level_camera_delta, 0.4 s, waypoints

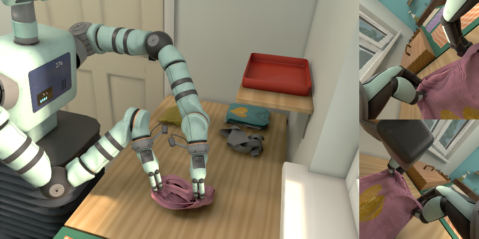R -50 636 669, 22 97 -4, 18 -9 -98, 2, tips 15 35 103, 19 50 105, 3 48 104. L 70 635 636, 11 99 -8, -5 8 100, 3, tips 13 -33 103, 19 -49 105, 4 -48 105. Base. Camera 723, 1 52 86, 100 -2 0

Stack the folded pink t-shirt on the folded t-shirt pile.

R515409524489448503498t500516493i498485494m500495498 L525409547491477499497t502483493i498513495m500506497 B500500500
